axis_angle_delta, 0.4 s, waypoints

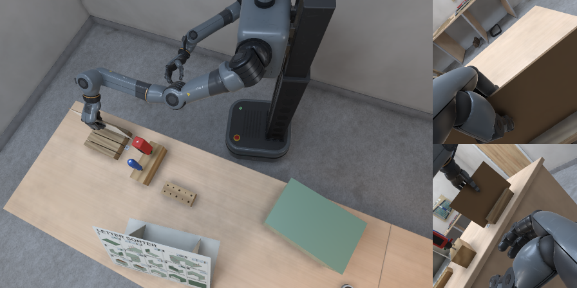R 455 58 78, -31 94 -12, 94 28 -17, 36, tips 17 21 124, 26 73 125, 6 73 124, -15 73 121. L 736 358 148, 0 -1 -100, -28 -96 1, 0, tips 16 -41 123, 24 -53 124, 6 -54 124, -13 -53 121. Base. Camera 52 729 1094, 14 -32 -94, -99 -14 -9

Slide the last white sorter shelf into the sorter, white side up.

right position: 0.0 0.0 0.0
left position: 0.0 0.0 2.3; rotation: 0.01 0.05 1.00 0.2; thumb: 0.9 -4.4 -2.9; index: -0.2 2.5 -1.5; middle: 0.0 1.5 -0.9; ring: 0.1 0.8 -0.3
base: 0.0 0.0 0.0
